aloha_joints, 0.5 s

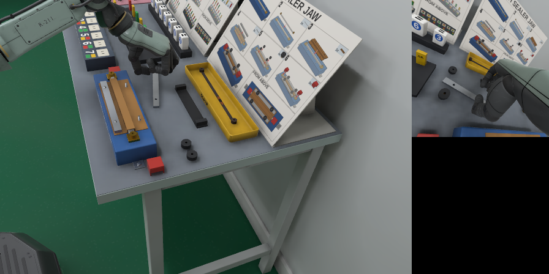R joints -11 18 87 -24 -73 37, 701 56 838, 5 -2 -100, 90 -43 5, 12, tips 23 35 129, 24 78 130, 8 53 89, -13 48 80. Torso joints 667. Base. Camera 375 -690 1361, 42 60 -68, 86 -51 7
[-0.196, 0.314, 1.527, -0.416, -1.276, 0.651, 0.10, 0.023, 0.035, 0.129, 0.024, 0.078, 0.130, 0.008, 0.053, 0.089, -0.013, 0.048, 0.080, 0.667, 0.000, 0.000, 0.000]

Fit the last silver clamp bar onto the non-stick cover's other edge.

[-0.194, 0.306, 1.423, -0.431, -1.175, 0.697, 0.10, 0.023, 0.034, 0.129, 0.024, 0.078, 0.130, 0.007, 0.052, 0.089, -0.013, 0.048, 0.080, 0.667, 0.000, 0.000, 0.000]
